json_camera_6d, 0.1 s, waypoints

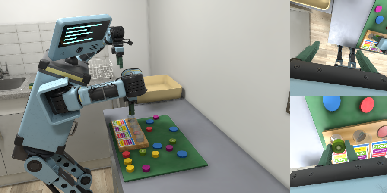R -79 92 1523, 4 94 35, 29 32 -90, 34. L -164 -207 1672, 4 94 35, 25 33 -91, 100. Base. Camera 717, -4 -93 -35
{"right": {"position": [-0.079, 0.092, 1.523], "rotation": [0.955, -0.137, 0.263, 0.294, 0.322, -0.900], "gripper": 0.034}, "left": {"position": [-0.164, -0.207, 1.672], "rotation": [0.968, -0.124, 0.217, 0.247, 0.332, -0.910], "gripper": 0.100}, "base": [0.000, 0.000, 0.000]}

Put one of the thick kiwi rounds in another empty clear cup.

{"right": {"position": [-0.085, 0.093, 1.531], "rotation": [0.955, -0.137, 0.263, 0.294, 0.324, -0.899], "gripper": 0.034}, "left": {"position": [-0.164, -0.206, 1.672], "rotation": [0.968, -0.124, 0.217, 0.247, 0.332, -0.910], "gripper": 0.100}, "base": [0.001, -0.001, 0.000]}
